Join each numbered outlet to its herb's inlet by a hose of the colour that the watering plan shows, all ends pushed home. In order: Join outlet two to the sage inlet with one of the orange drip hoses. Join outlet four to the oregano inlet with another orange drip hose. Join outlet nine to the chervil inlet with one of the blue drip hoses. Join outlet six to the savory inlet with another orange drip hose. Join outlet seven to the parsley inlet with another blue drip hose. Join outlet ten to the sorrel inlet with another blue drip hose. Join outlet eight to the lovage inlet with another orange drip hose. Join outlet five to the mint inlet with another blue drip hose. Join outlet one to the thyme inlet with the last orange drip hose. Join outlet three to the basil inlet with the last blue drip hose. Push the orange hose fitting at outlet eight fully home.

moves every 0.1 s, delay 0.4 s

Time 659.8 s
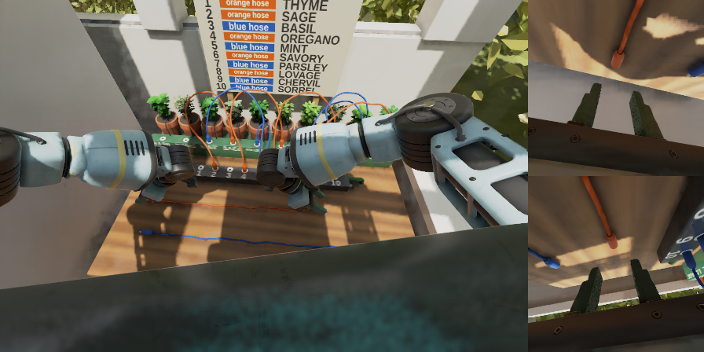C554 R540647330571571494508500600039e563566316 L406647340429571505492500400039e399561297

R500513499 L500513499
R500508500 L500507501
R500506500 L501505500500501500500
L500503500
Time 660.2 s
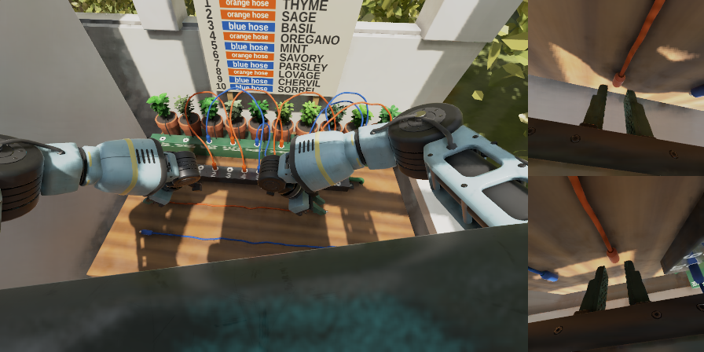C554 R541654330570571494509500600023e562571315 L408655342430571506491500400023e402568296

hold
hold
R500501500500500500477 L500502499500500500476
hold
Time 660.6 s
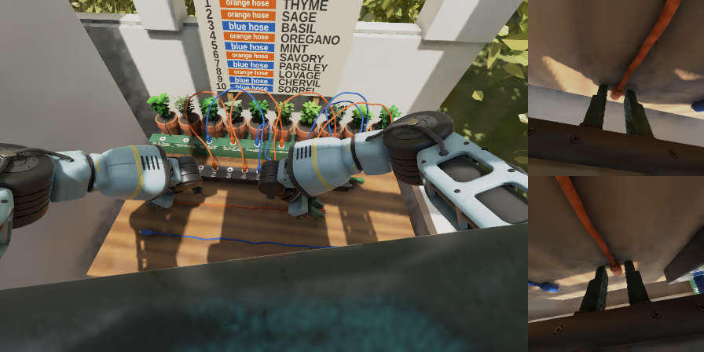C554 R541658330571571494509500600023e561573314 L408659342429571507491500400023e404571296

hold
L500502501
hold
hold
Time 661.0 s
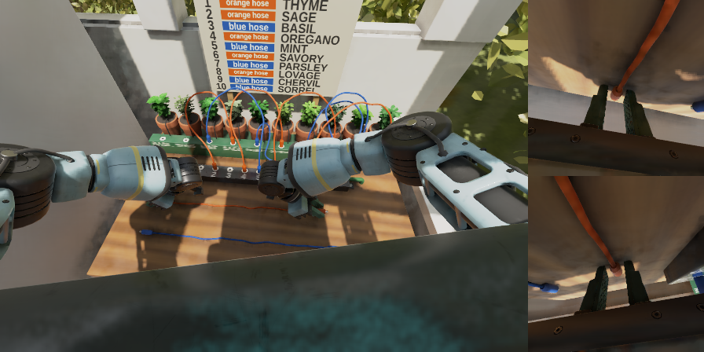C553 R541658330571570493509500600017e560574314 L408659342429570507490500400016e404571296

R501489505 L500487506
R501475510 L501470511
R501461513 L502452516
R501455513e508469505 L503445516
R497450515e503467505 L507441520
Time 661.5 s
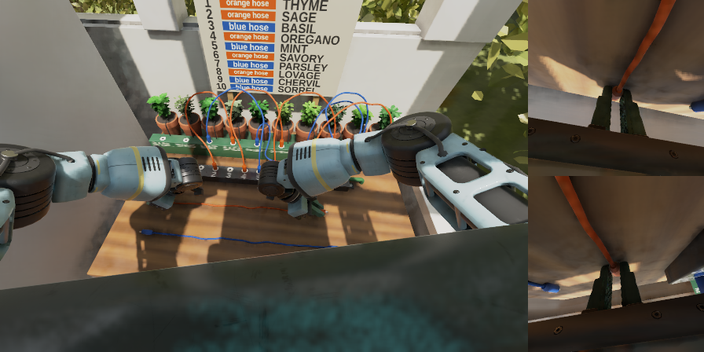C553 R541658330571570493509500600012e560574315 L408659342429570507491500400012e404571296

R491449517500500500500e495464505 L511443524500498499500
R481454517501501502500e487465504 L515451525505493495500
R473459517503503505500e482466502 L517459524510488491500
R471468513506507510500e489470500 L516470520513484488500
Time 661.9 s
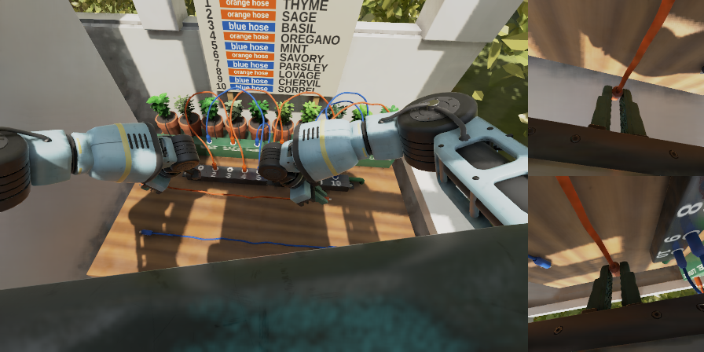C554 R541644335570571494509500600012e564564316 L409641348430571507490500400012e401560297

R473478510508510515500e502478499 L515478516514482486500
R476485508508511518500e512487499 L514482514513482486500
R478487508507511519500e516491499 L514482515512481487500
R478487507506512519500 L514482516511480487500
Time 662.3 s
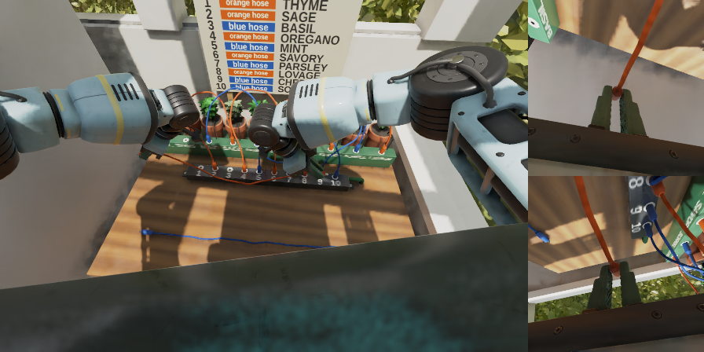C554 R534624342567574494511498599012e560549318 L415619358434575506500508400012e404550299

R477487507504513519500 L514483517511479487500
R477487507504513518500 L513485518511479488500
R478488507504514518500 L514488520511479488500
R478488507504514518500 L513492522511479489500
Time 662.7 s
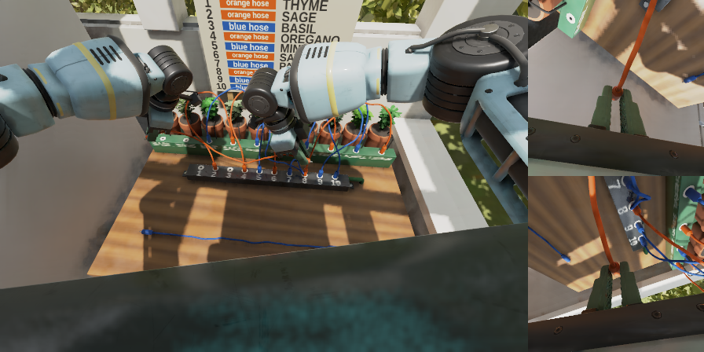C554 R523616347547588495528491596012e563542318 L421610365450586505531523408012e405547300

R480489506504514516500 L512495521511480491500
R487493504503509510500 L507498513507488495500
L502499505503496498500
hold
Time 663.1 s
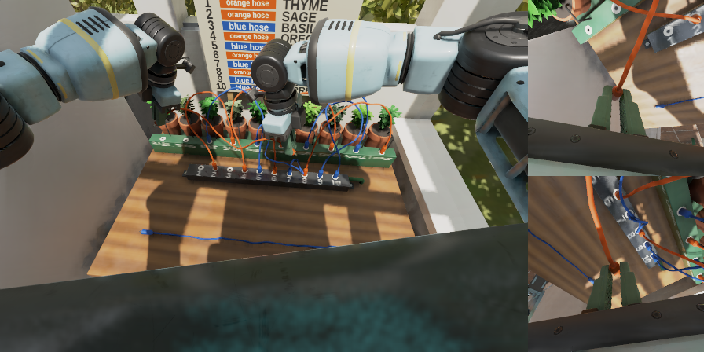C554 R513610350520598495548495587012e569541317 L427604372465594505563527427012e410546301

hold
hold
hold
hold
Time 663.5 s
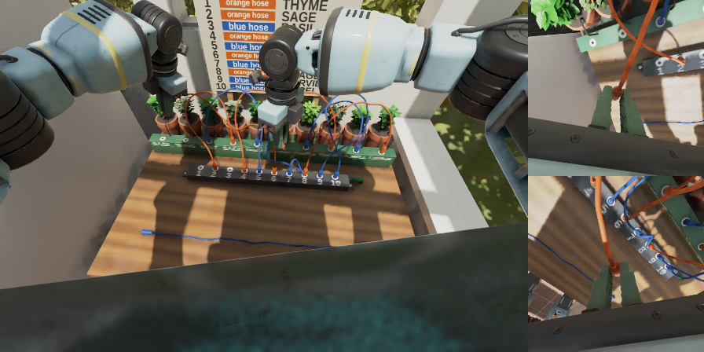C554 R507607352504600498560499580012e572541316 L431602378473596509578527443012e414547302

R500501499
hold
hold
hold
B499502500
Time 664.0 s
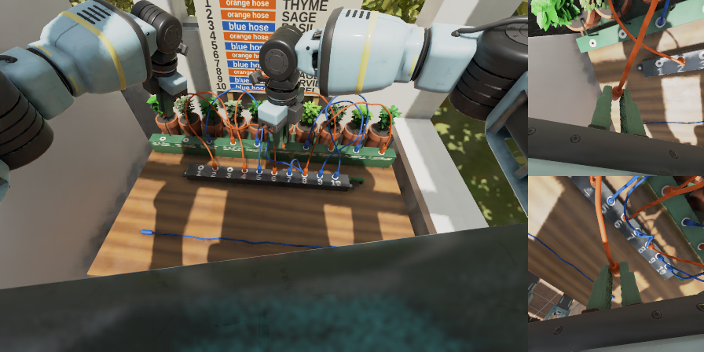C554 R508607352504600498560499580012e572541316 L431602378473596509578527443012e414547302

B496509500
B492518500
B490524500
B490524500
B491520500
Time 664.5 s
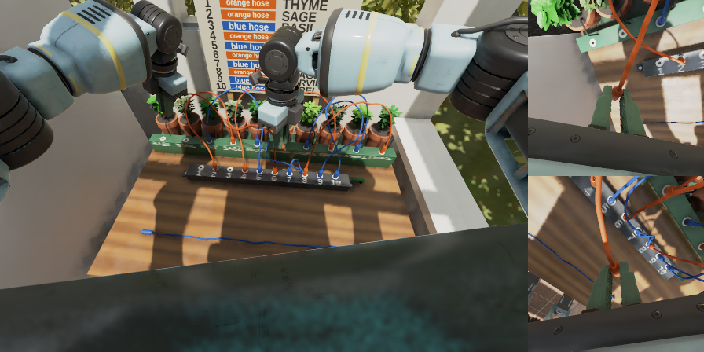C554 R507607351504600498560499580012e572541316 L430602378473596509578527443012e414547302

B495511500
hold
hold
hold
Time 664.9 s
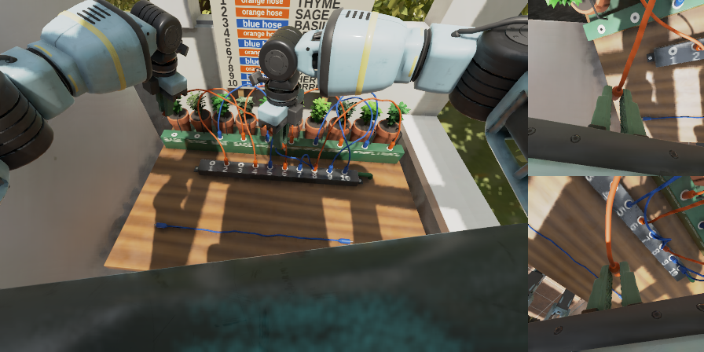C553 R508607352505600498560499580012e574541318 L431602378473596509578527443012e417547304

hold
hold
hold
hold
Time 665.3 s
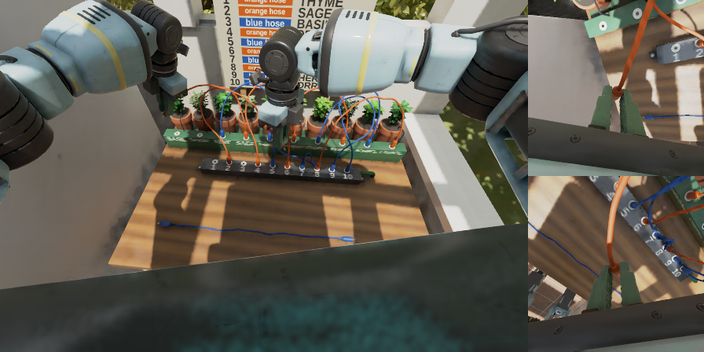C554 R508607351504600498560499580012e572541316 L430602378473596509578527443012e414547302

R501500501
hold
hold
R489495503503507506500 L503502510506491496500
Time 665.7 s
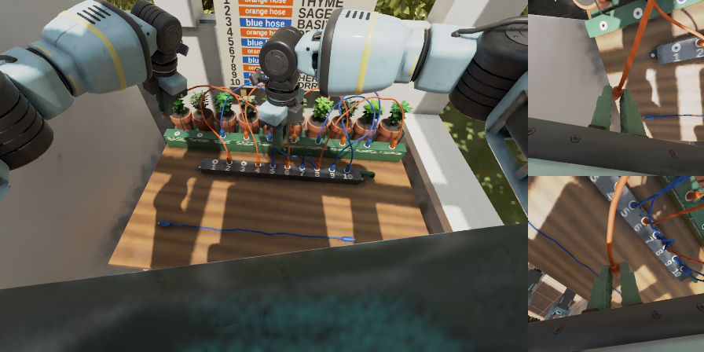C554 R508607351504600498560499580012e572541317 L431602378473596509578527443012e415547302

R478491506506513513500 L506505520511482492500
R476491508508515515500 L508508524514480491500
R479494509510515515500 L508510523515480492500
R480497508512514514500 L507512521516480492500
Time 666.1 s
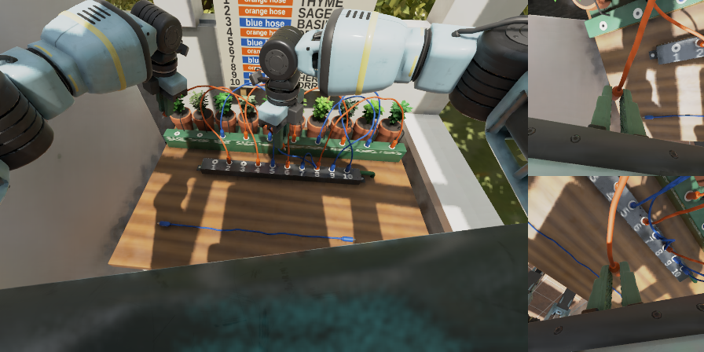C554 R507607352503600498561499579012e572541317 L431602379473596510579527445012e415547302

R481500508514513513500 L506513519517481492500
R483504508516512512500 L505515517518482492500
R484507508516511511500e504504499 L505519516519483492500
R484511509517510511500 L505524516521485493500
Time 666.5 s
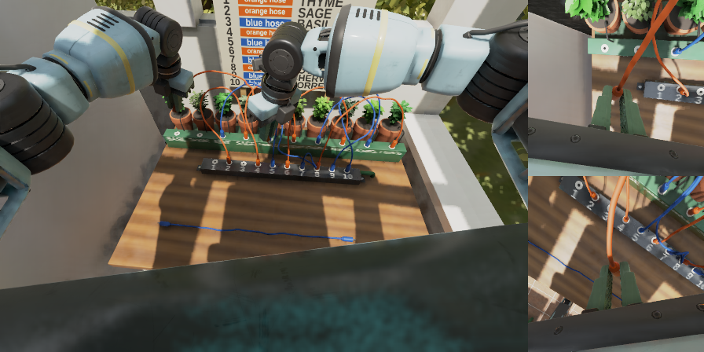C554 R498604355484598513577504564012e575542316 L434606388481596522594524477012e419550303

R484515510518509510500 L505529515522488493500
R483523510517507508500 L504539513522493494500e488524494
R482527512516504505500 L504544511520497496500
R485526511511502502500 L504541507514499498500
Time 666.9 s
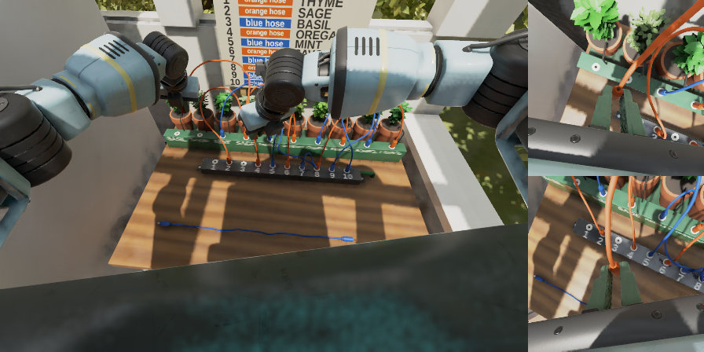C554 R490606360473588540586504550012e578544316 L437613396484589543599514508012e415555302

R490521508505501501500 L504532504508500500500
R495511505502500500500 L502517502
L501507500
hold
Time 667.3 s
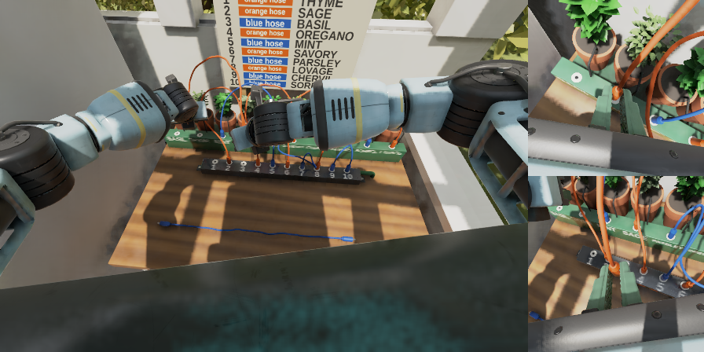C554 R483616364469573561590501544012e574553316 L439630401486574565598501520012e411566300

hold
hold
hold
hold
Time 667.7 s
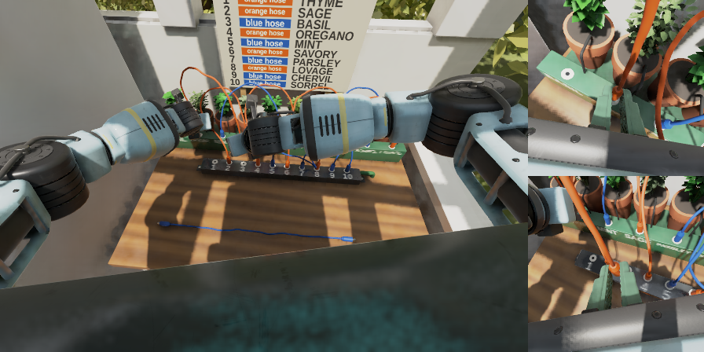C554 R481620366469571564590500544012e570559317 L440636402486571569598500520012e413572299

R500500501
hold
hold
hold
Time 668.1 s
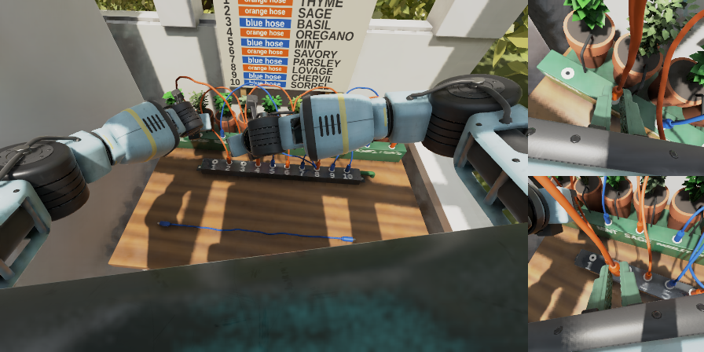C554 R481620366469571563590500544012e570559317 L440636402486571569598500520012e413572299

hold
hold
hold
hold
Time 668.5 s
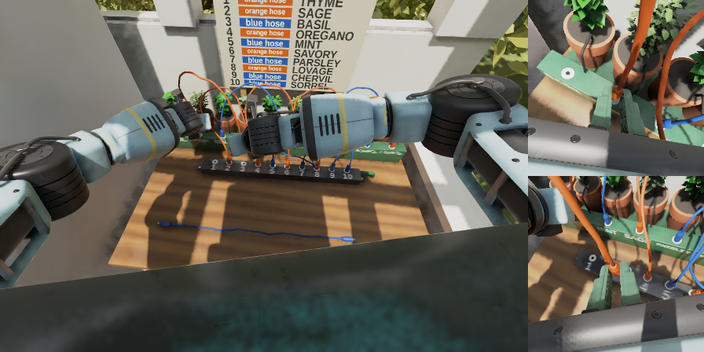C554 R481620366469571563590500544012e570559317 L440636402486571569598500520012e414572299

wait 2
L501502501
L501505501500500499500
L501506501
L501505501
